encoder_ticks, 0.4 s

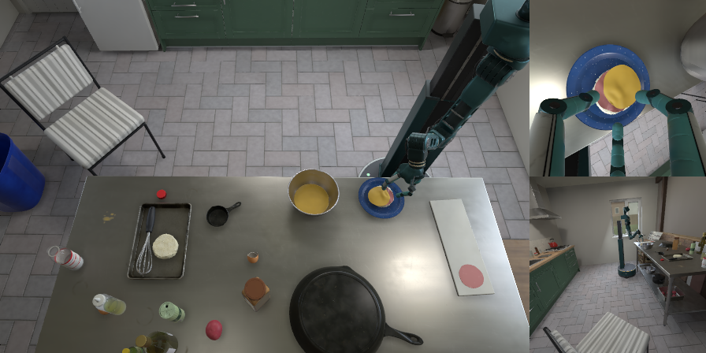R joints 41 9 122 34 -110 94, 399 -229 982, 20 -36 -91, -60 -78 18, 61, tips 0 -39 153, 33 19 153, -33 19 153. Torso joints 756. Base. Camera 1149 -581 2306, -46 -12 -88, -22 98 -2
2515,2148,3441,2432,793,3122,61,0,-39,153,33,19,153,-33,19,153,756,0,0,2048

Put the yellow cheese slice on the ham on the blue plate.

2518,2126,3443,2432,785,3021,77,0,-46,153,40,23,153,-40,23,153,756,0,0,2048
